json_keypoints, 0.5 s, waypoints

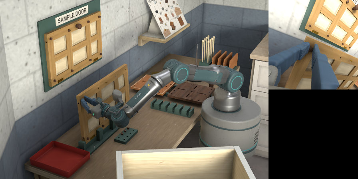R 639 555 309, 96 -27 8, -28 -95 16, 12. Base. Camera -473 2214 1310, 40 -81 -43, -90 -45 0
{"arm": {"points": [523.5, 586.9, 299.4, 643.2, 570.3, 306.7, 634.2, 539.6, 312.0]}, "base": [0.0, 0.0, 0.000]}

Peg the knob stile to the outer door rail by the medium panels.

{"arm": {"points": [528.5, 586.2, 298.8, 649.7, 574.4, 305.2, 637.9, 534.2, 312.2]}, "base": [0.0, -0.4, 0.000]}
